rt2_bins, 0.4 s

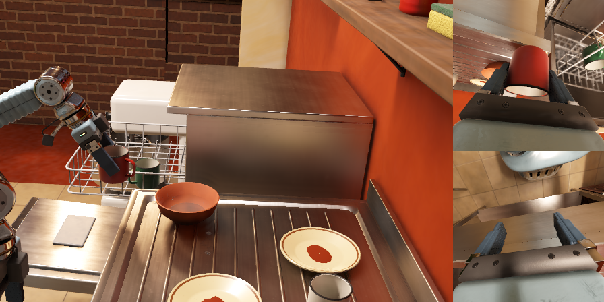R 313 -138 942, 0 0 -100, 0 100 0, 94. L 394 334 1002, 55 7 -83, -13 99 0, 73. Camera 646 -794 1529, 1 92 -39, 100 1 5

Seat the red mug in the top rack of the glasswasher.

0 128 128 128 128 128 128 0 99 204 121 128 134 209 84
